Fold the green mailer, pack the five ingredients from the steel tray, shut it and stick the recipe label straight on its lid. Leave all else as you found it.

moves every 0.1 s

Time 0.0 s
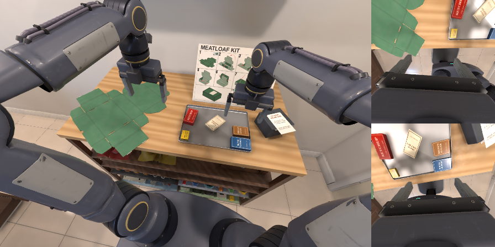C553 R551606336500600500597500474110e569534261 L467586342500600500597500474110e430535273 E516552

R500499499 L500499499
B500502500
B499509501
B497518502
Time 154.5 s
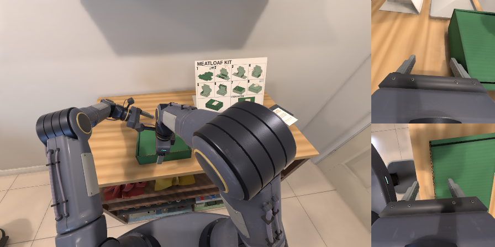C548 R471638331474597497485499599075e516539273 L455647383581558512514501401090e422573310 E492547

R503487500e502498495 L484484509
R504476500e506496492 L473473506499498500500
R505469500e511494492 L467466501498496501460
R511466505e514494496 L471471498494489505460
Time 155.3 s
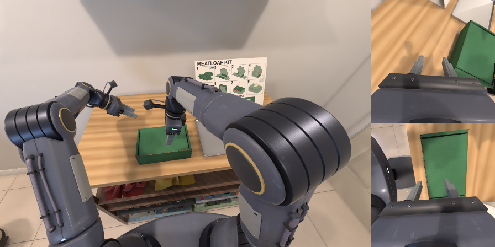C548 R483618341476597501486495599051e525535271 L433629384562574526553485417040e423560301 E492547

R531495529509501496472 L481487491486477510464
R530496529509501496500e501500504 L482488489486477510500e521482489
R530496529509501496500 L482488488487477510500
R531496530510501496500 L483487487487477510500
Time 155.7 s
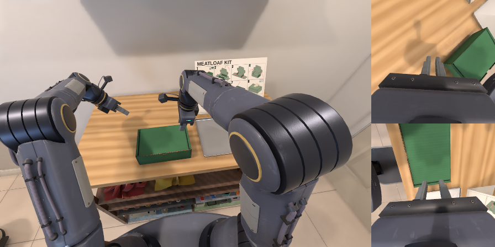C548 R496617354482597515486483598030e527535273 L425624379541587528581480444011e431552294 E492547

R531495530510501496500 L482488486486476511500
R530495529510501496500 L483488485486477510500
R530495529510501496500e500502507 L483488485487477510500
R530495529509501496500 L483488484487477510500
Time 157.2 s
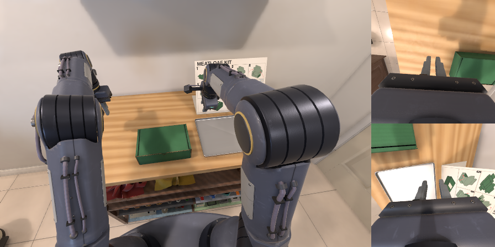C548 R520613379494591541485459590030e530536280 L410614366500600503599500516011e447550295 E492547

R499499498
hold
hold
hold
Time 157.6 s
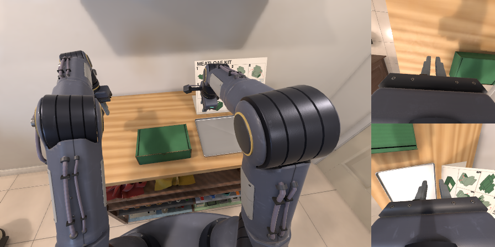C548 R519613379494591541485459590030e530536280 L410614366500600503599500516011e447550295 E492547

B497497500
B488490500
B476480500
B467472501
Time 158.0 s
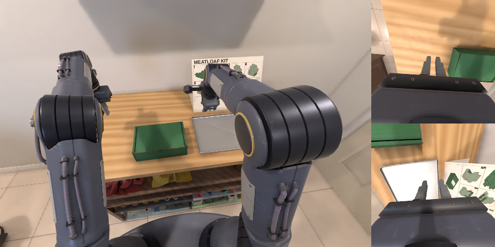C548 R520613378494591541485459590030e529536281 L410614366500600502599500516011e446550296 E492547

R503499498 B462467501
B461467501
B466471501
B474478500
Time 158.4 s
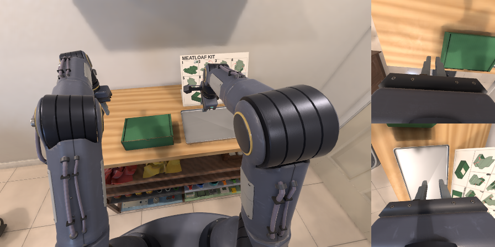C547 R519613379493591541485459590030e528536282 L409613366499600503599500516011e445550297 E492547

B486488500
hold
hold
hold
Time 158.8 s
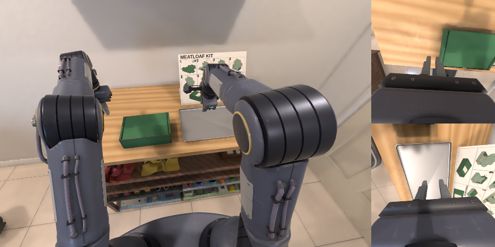C548 R519613379494591540485459590030e530537280 L410614366500600502599500516011e447551295 E492547

hold
hold
hold
hold
hold
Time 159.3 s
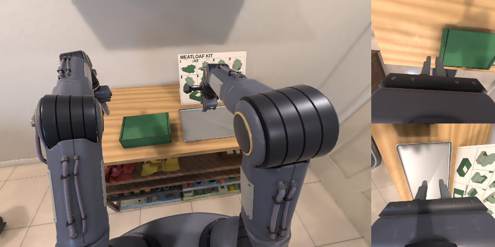C548 R519613379494591541485459590030e530536280 L410614366500600503599500516011e447550295 E492547

R503499501501500499500
R510499505502501498500
R519498510504503497500
R528497515506504495500e505501507
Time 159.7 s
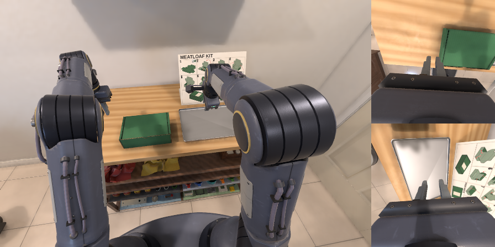C548 R523613382497590544486456589030e530537281 L410614366500600503599500516011e447550295 E492547

R538496520508505493500e508501509
R546495524510505491500e508502510
R554493526512505490500e508503512
R561489527513505488500e510503513
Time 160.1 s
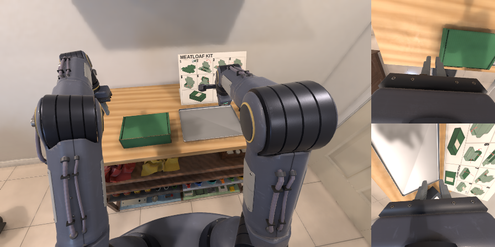C548 R543611392511582556486446583030e534537285 L410614366500600503599500516011e447550295 E492547

R568486527515505486500e512503514
R572483526516504484500e514504514
R574481523515502483500e515505515
R573479520515500483500e516505515
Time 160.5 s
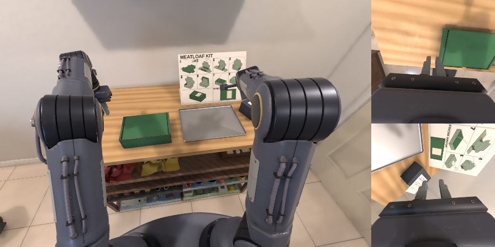C548 R573604405531564571476433570030e540539291 L410614366500600503599500516011e447550295 E492547

R573478516515497482500e519506514
R568479510513494482500e520506513
R561483504510492482500e521506512
R556487499507489483500e522507512
